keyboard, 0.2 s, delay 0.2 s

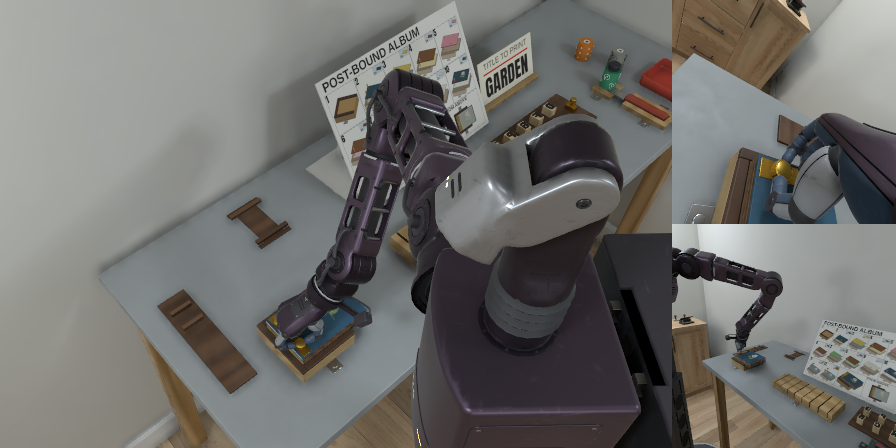R -65 1036 597, 0 100 0, -94 0 -33, 8, tips 14 25 90, 15 52 92, 6 38 53, -8 34 48, -18 34 43. Base. Camera 1895, 0 77 64, 100 0 0

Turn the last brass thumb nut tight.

> z3 thumb -2 -15 5 index -2 15 6
